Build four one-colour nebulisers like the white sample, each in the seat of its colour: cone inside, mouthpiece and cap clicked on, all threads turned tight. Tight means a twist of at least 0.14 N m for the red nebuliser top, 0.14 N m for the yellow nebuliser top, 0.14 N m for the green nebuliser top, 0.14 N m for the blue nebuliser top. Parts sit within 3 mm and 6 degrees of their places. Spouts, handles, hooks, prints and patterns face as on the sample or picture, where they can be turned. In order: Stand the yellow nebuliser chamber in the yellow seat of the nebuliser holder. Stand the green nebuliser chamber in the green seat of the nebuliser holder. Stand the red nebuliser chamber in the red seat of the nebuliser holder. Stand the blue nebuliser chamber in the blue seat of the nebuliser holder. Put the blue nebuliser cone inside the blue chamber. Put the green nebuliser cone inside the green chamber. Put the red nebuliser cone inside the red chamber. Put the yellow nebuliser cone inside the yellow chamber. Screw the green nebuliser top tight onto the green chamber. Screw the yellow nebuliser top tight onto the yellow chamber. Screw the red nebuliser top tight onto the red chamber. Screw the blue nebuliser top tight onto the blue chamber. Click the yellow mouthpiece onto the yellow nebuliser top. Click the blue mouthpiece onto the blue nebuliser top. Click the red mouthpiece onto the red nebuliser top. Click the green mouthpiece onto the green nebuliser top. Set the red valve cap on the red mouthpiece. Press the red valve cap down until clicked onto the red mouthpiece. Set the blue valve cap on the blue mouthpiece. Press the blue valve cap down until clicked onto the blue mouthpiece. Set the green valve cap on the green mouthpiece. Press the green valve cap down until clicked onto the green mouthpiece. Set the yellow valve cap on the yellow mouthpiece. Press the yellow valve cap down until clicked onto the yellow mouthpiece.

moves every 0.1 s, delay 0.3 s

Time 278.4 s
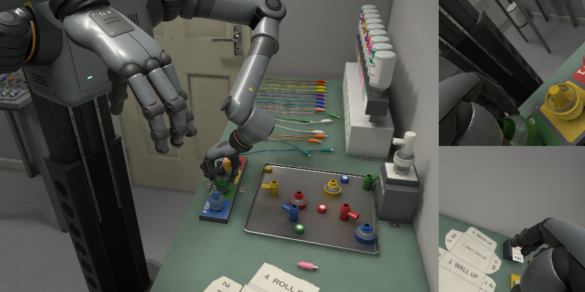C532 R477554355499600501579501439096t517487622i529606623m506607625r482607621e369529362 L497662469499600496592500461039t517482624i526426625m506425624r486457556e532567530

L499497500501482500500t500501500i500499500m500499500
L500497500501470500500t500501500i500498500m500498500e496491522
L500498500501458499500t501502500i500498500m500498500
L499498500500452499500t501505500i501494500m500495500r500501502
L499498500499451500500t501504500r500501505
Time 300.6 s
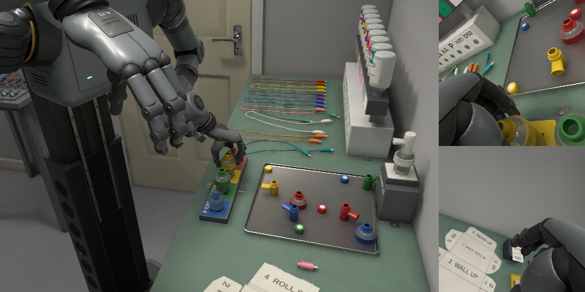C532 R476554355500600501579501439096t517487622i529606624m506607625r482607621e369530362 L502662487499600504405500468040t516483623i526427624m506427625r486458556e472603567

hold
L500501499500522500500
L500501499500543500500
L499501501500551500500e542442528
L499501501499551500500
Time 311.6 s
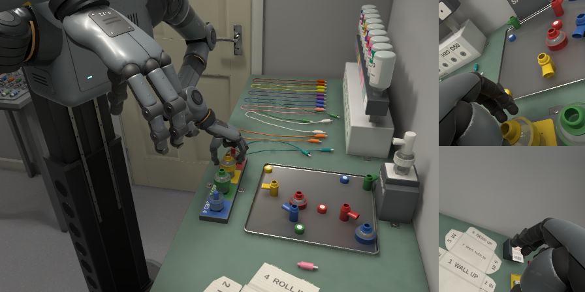C532 R476554355499600501579501439096t517487622i529606623m506607625r482607621e369529362 L502661487500600500402500479052t517487624i527419625m506419625r487460567e482593572

hold
Lm500501500
Lt500495500i500505500m500506500
hold
Lt500495500i500505500m500506500
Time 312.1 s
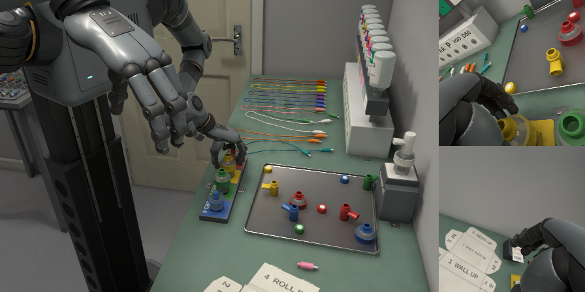C532 R477554355499600501579501439096t517487622i529606623m506607625r482607621e369529362 L502663487500600500405500469052t517487624i527419625m506419625r487460567e478599568

Lt500501500i500505500m500502500
Lt500501500i500505500m500500499
Lt500499500i500501500m500502499
Lt501488498i500503499m500506498r500500499
Lt502478496i500507498m500510497r500500497
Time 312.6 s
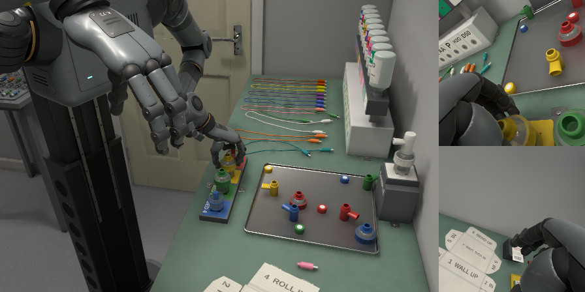C532 R477554355499600501579501439096t517487622i529606623m506607625r482607621e369529362 L502663487501600500405501470044t517486624i526426625m506424625r487460567e478599568

Lt502475495i499510498m500512497
Lr500500497
L500499500500514500500t502476495i499511498m500513497r500500497
L500500500500535500500r500500497e530461519
L500500500500549500500r500500497
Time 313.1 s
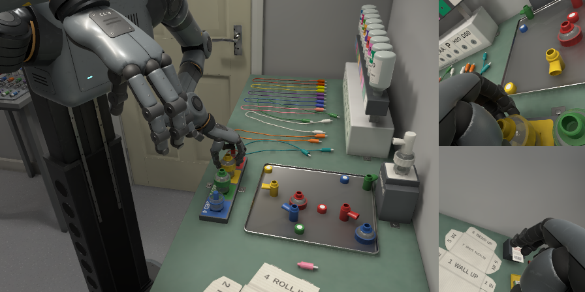C532 R477554355499600501579501439096t517487622i529606623m506607625r482607621e369529362 L502663487500600500405500470040t517482623i526426624m506425624r487460564e478599568

L500500500500553501500
L500500500500553501500r500499497
L500500500499554501500e531440501
L500500500499554501500
L500500500500553500500r500499498
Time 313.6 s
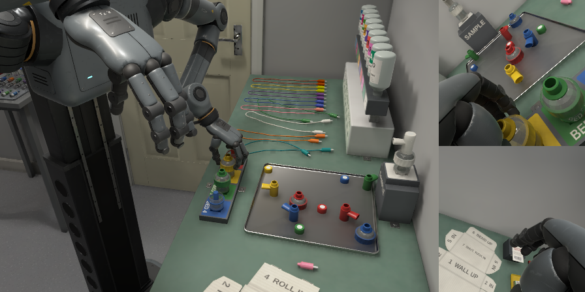C532 R477554355500600501579501439096t517487622i529606623m506607625r482607621e369529362 L502663487501600501409501542039t517482624i526426624m506426625r487460560e491579576

L500500500500554500500
L500500501499554501500
L501500500499553501500
Re500501500 L501500499500553501500e521500480
L501500500500546501500
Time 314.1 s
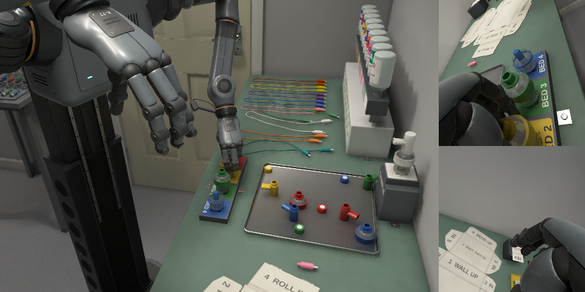C532 R477554355499600501579501439096t517487622i529606624m506607625r482607621e369529362 L501663487502600499498501600039t517482624i526426624m506426625r487458556e506553574

L501500500501534501500
L501500499500526500500
L500500500500525500500t499476494r500499500
L500500500500525500500
L500500499501524500500
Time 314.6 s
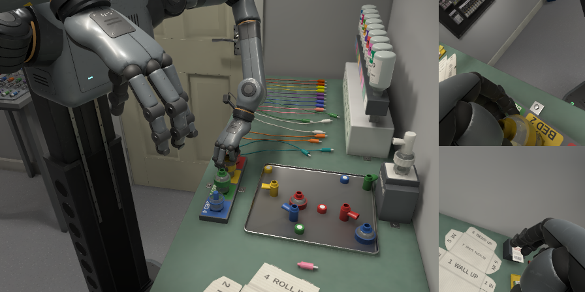C532 R477554355499600501579501439096t517487622i529606623m506607625r482607621e369530362 L502663487501600499563500577039t519482624i526426624m506426625r487458556e513555567

L500500500500499500500t497476494
Lt494477494i499512498
hold
hold
hold
